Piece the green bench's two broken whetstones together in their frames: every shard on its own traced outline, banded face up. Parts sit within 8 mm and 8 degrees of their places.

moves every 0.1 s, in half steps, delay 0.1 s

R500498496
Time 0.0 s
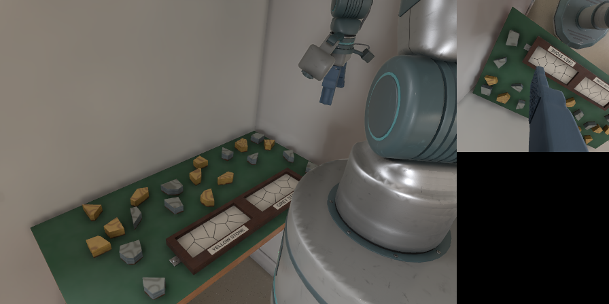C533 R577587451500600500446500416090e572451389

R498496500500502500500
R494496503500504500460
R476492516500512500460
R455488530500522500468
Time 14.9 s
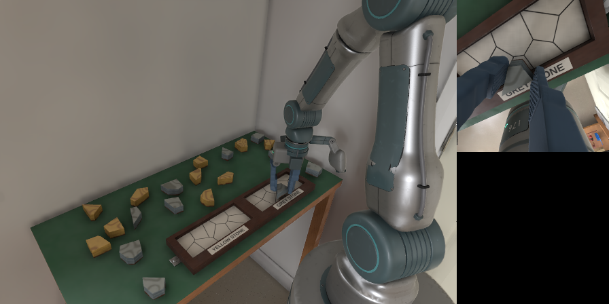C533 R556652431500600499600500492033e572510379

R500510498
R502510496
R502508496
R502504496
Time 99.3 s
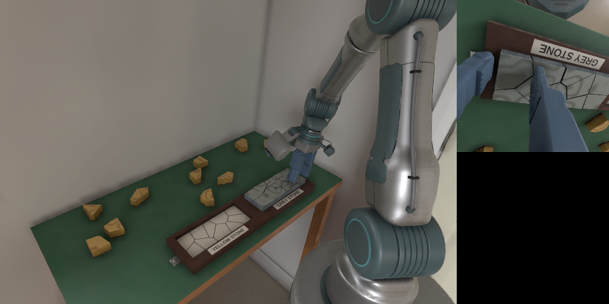C533 R562649443483598490427481435051e578513387

R484474525502474498500
R471486545504456496500
R459496568505436494500
R452498584507424495500
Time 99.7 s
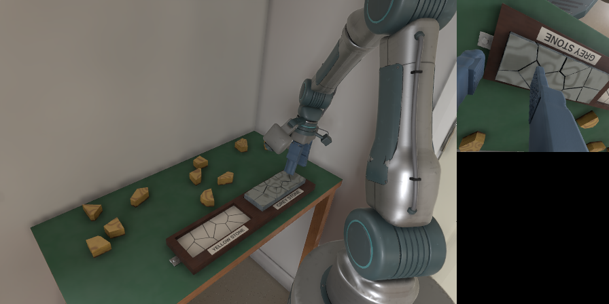C533 R558645449487599488443483420061e575516391

R447498591509416495500
R447498593510414497500
R445502595512412499500
R444506597512414499500
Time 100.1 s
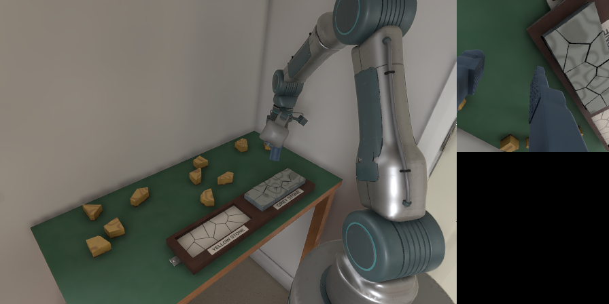C533 R547645469498599490498489401061e567524404

R443512595512414501500
R445516593512416503500
R452520580510426505500
R460518564510440505500
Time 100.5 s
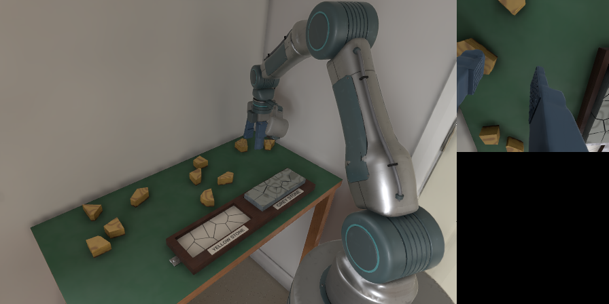C533 R535648488501600496556496417061e559535414

R474514542508462505500
R488508521504482502500
R497502506502494502500
hold
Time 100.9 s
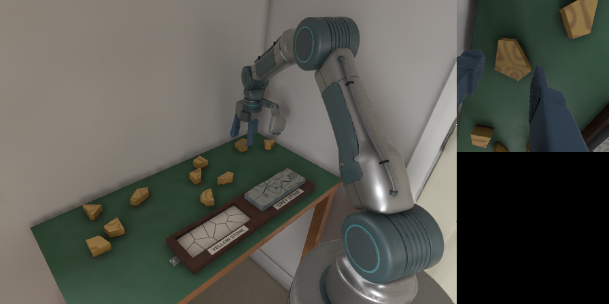C533 R530651496500600499575500433061e558540418

R500496498502500500500
hold
hold
hold
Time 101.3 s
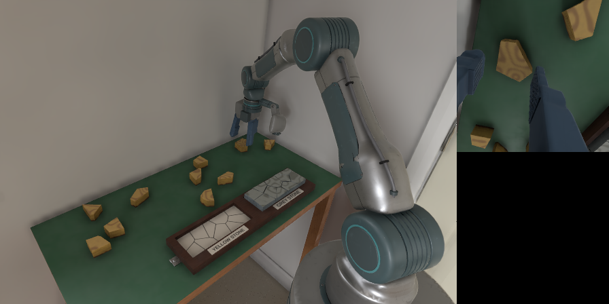C533 R530651496499600500575500434061e558539418

R502498496
R502502496
R502508496
R500516496
R500522496
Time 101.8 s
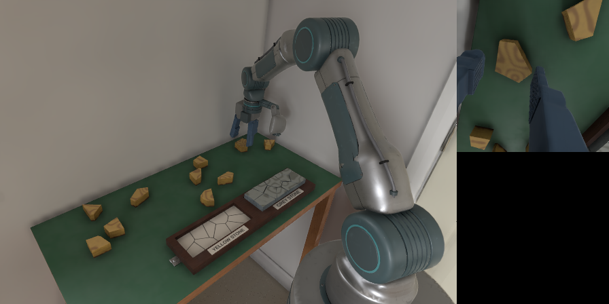C533 R530653496499600500575501434061e558540418

R500522498
R500516498
R498508498
R498502498
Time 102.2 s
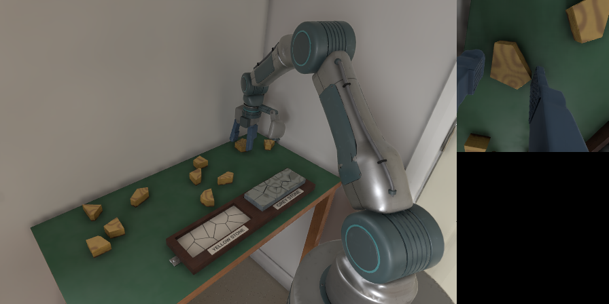C533 R530657496499600500575500434061e557542420

hold
hold
R502496498500500500482
hold
hold
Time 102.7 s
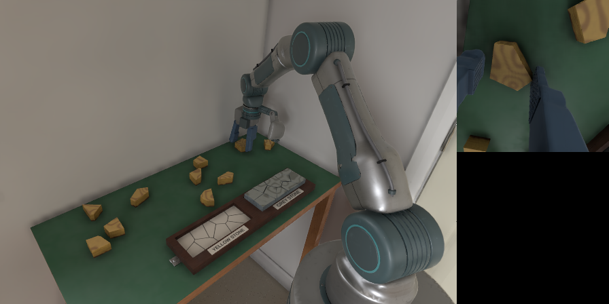C533 R530657496499600500575500434061e557542420

hold
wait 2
R500498498500500500492
hold
hold
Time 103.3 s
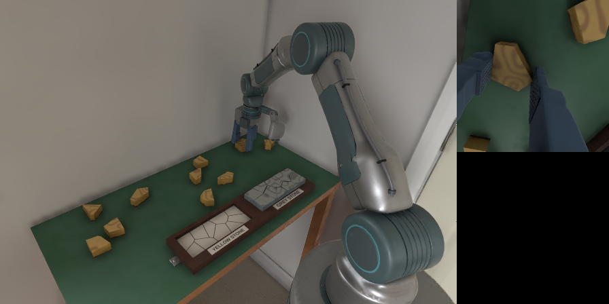C533 R530657496499600500575500434051e557542420

R500490496
R500482496
R499468494500504500500
R497456488500510500500
R493444471502528500500
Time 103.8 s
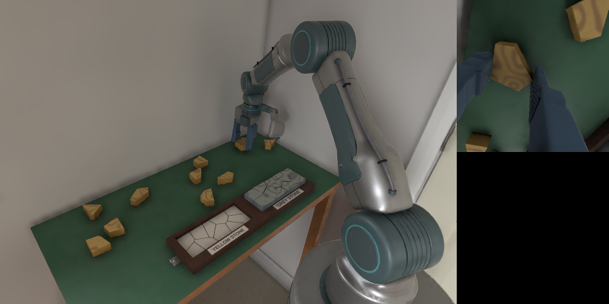C533 R530654496500600499573500432051e557540418

R487442448502548500500
R479444426500570500500
R475450409500584500500
R473462401500592502500
